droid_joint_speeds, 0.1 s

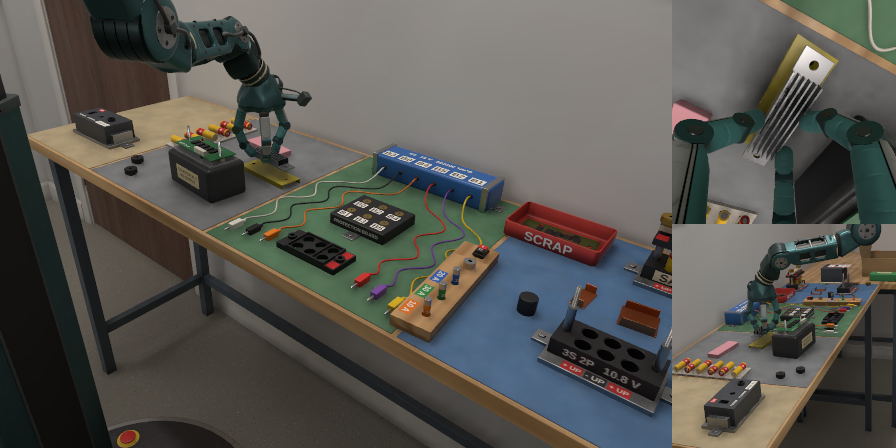R joints -79 18 66 -25 -51 -139, 206 443 854, 0 0 -100, -67 -75 0, 35, tips 0 -28 153, 21 12 152, -22 13 152. Torso joints 825. Base. Camera 417 -583 1272, -5 87 -49, 100 7 2

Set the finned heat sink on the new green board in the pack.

[-0.04, -0.10, 0.60, 0.12, -0.47, -0.21, 0.86, 0.000, 0.000, 0.000, 0.000, 0.000, 0.000, 0.000, 0.000, 0.000, 0.000, 0.000, 0.000, 0.00]
